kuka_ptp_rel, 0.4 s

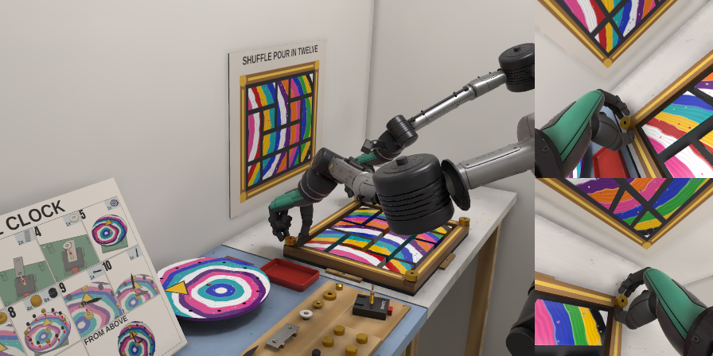R joints 93 41 -116 90 45 -55 90, 591 -215 46, 3 -2 -100, 95 -30 3, 30, tips 15 25 124, 23 69 125, 6 70 125, -9 39 64, -21 39 57. L joints 67 38 -80 86 40 -53 51, 596 121 47, 3 -2 -100, -99 15 -3, 30, tips 15 -24 124, 24 -69 126, 6 -70 126, -10 -39 64, -22 -39 57. Torso joints 302. Base. Camera 6 1138 574, 51 -80 -32, -84 -55 1

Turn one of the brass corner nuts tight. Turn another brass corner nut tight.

R: PTP_REL {A1 6.53, A2 2.68, A3 -10.35, A4 -3.28, A5 21.58, A6 27.40, A7 -42.34}
R: GRIP(30.3)
R: SET_middle({middle_x 1.0, middle_y 0.4, middle_z 0.0})
R: SET_ring({ring_x 0.1, ring_y 1.0, ring_z 2.2})
R: SET_little({little_x -0.2, little_y 0.0, little_z 2.0})
L: PTP_REL {A1 -1.58, A2 -9.53, A3 2.53, A4 -5.10, A5 -10.48, A6 -22.14, A7 27.63}
L: GRIP(29.9)
L: SET_ring({ring_x 0.1, ring_y 0.0, ring_z 1.1})
L: SET_little({little_x 0.3, little_y 0.0, little_z 1.5})
SET_torso({t1 1.1})
